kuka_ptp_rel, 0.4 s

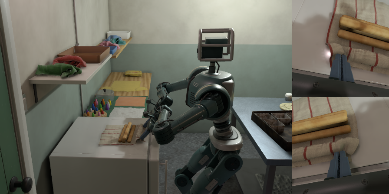R joints 65 30 -89 130 27 -97 93, 407 -63 30, 63 3 -78, 3 -100 -2, 2. L joints 70 39 -93 133 30 -93 95, 412 110 30, 62 1 -78, 2 -100 0, 2. Torso joints 367. Base. Camera 280 1583 773, 7 -95 -32, -100 -8 0

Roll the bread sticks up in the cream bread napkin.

R: PTP_REL {A1 3.47, A2 -0.40, A3 5.81, A4 -0.97, A5 12.55, A6 -2.11, A7 -1.78}
R: GRIP(0.0)
L: PTP_REL {A1 4.96, A2 0.76, A3 4.59, A4 -1.32, A5 13.80, A6 0.89, A7 -4.71}
L: GRIP(0.0)
